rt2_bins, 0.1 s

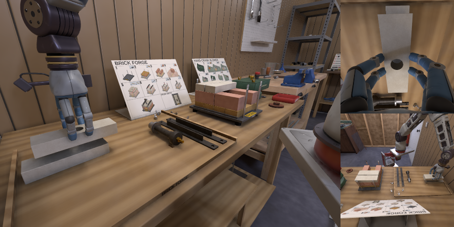R 853 8 924, 1 0 -100, 86 -50 1, 50, tips 18 -34 146, 18 32 146, -18 32 146, -18 -34 146. Base. Camera 501 288 1096, 30 -89 -34, -95 -32 -1

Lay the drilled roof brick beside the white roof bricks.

0 117 113 133 127 127 128 183 128 128 128 128 128 128 128 128 128 128 128 128 128 128 128
